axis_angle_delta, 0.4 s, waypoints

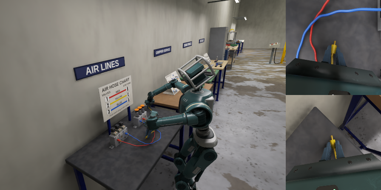R 487 -547 875, 21 -34 -92, -84 -55 1, 15. L 430 42 875, 27 38 -88, 81 -58 0, 15. Base. Camera 252 1191 1726, 16 -92 -36, -99 -15 -5

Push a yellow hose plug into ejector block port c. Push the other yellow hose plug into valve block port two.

right position: -0.4 1.2 4.7; rotation: -0.07 0.11 0.99 4.1; gripper: 0.0
left position: 0.7 0.1 3.3; rotation: -0.02 -0.03 -1.00 10.1; gripper: 0.0
base: 0.0 0.0 0.0
